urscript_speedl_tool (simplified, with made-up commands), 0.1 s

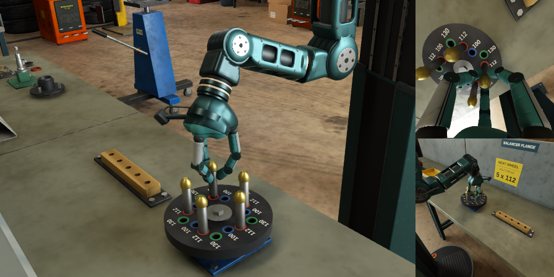R -12 428 723, -1 100 1, 55 0 83, 10, tips 0 -13 152, 12 7 152, -11 6 151. Base. Camera 547, -2 44 90, 100 5 0

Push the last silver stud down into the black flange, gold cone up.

speedl(in_tool([-0.001, 0.001, 0.032, 0.00, 0.00, 0.00]), a=5)
rq_move(202)
set_thumb([0.000, 0.000, 0.000])
set_index([0.000, 0.000, 0.000])
set_middle([0.000, 0.000, 0.000])
set_base([0.000, 0.000, 0.00])
